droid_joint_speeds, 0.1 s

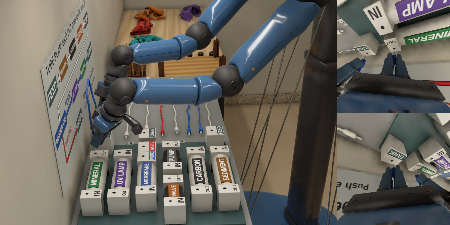R joints -24 47 50 7 -68 -12, 729 93 125, 41 29 -87, -57 82 1, 13. L joints 7 42 59 22 -80 -47, 749 220 124, 38 -32 -87, 64 77 0, 13. Torso joints 726. Base. Camera 743 1398 848, -16 -86 -48, -98 20 -3

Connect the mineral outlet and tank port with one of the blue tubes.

[-0.01, 0.02, -0.04, 0.00, 0.02, 0.00, 1.00, 0.00, 0.01, -0.02, 0.00, 0.01, -0.01, 1.00, 0.000, 0.000, 0.000, 0.00]
